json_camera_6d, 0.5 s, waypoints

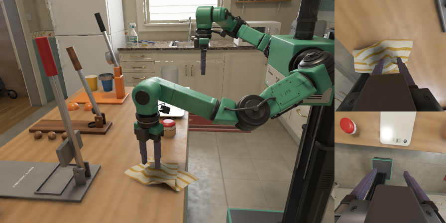R 160 -188 1069, 3 91 41, 10 -41 91, 80. L -51 160 746, 3 91 41, -85 -19 49, 39. Camera 485, -2 -91 -41
{"right": {"position": [0.160, -0.188, 1.069], "rotation": [-0.994, -0.018, 0.104, 0.102, -0.406, 0.908], "gripper": 0.080}, "left": {"position": [-0.051, 0.160, 0.746], "rotation": [-0.527, 0.360, -0.770, -0.849, -0.195, 0.491], "gripper": 0.039}}

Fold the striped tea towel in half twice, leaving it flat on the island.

{"right": {"position": [0.160, -0.188, 1.069], "rotation": [-0.994, -0.018, 0.104, 0.102, -0.406, 0.908], "gripper": 0.080}, "left": {"position": [-0.051, 0.172, 0.752], "rotation": [-0.526, 0.360, -0.770, -0.850, -0.195, 0.490], "gripper": 0.039}}
